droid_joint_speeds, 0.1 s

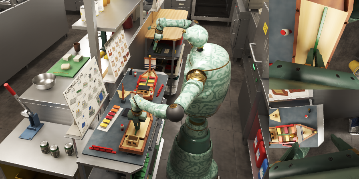R joints 146 77 -126 112 132 -104 55, 428 -400 1178, 25 4 -97, 18 -98 0, 110. L joints 96 80 -107 115 110 -90 -27, 375 401 971, 0 0 -100, -100 0 0, 7. Torso joints 382. Base. Camera 67 1542 2081, 22 -79 -57, -97 -26 -2

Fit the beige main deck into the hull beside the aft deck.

[0.00, 0.00, 0.00, 0.00, 0.00, 0.00, 0.00, 0.00, -0.06, -0.02, -0.02, -0.02, -0.07, 0.08, -0.02, 1.00, 0.000, 0.000, 0.000, 0.00]
